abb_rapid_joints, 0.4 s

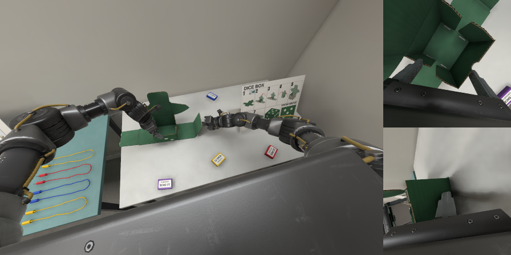R joints 38 39 -71 73 -18 8 117, 582 -195 42, 46 68 -57, -7 -61 -79, 0. L joints 71 15 -93 76 -63 -14 70, 567 67 117, 11 -23 -97, -97 -25 -5, 110. Torso joints 942. Base. Camera 116 -19 765, 53 -14 -84, -26 -97 0
T_ROB_R: MoveAbsJ [37.7,39.3,-70.9,73.3,-18.2,8.3,117.5], vmax, fine, tool0;
T_ROB_R: g_MoveTo 0.0;
T_ROB_L: MoveAbsJ [71.2,15.2,-92.8,76.1,-62.9,-14.0,69.7], vmax, fine, tool0;
T_ROB_L: g_MoveTo 109.9;
Set_torso [942.1];
Set_base [0.0,0.0,0.0];

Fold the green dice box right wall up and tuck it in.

T_ROB_R: MoveAbsJ [43.7,44.1,-75.3,83.3,-25.2,-7.1,119.7], vmax, fine, tool0;
T_ROB_R: g_MoveTo 0.4;
T_ROB_L: MoveAbsJ [70.5,14.5,-93.2,73.7,-62.2,-12.7,68.0], vmax, fine, tool0;
T_ROB_L: g_MoveTo 109.7;
